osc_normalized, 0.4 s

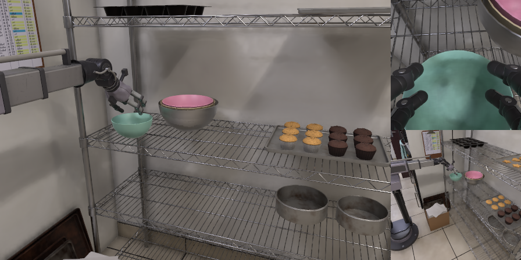R 89 879 114, 3 71 -70, 100 -4 0, 69, tips 19 -43 146, 18 43 147, -18 42 147, -18 -42 147. Camera 783 -200 448, -35 88 -32, 93 37 -1

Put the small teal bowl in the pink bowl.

[0.000, 0.000, -0.064, -0.002, 0.000, 0.000, -0.10, 0.000, 0.000, 0.000, 0.000, 0.000, 0.000, 0.000, 0.000, 0.000, 0.000, 0.000, 0.000]
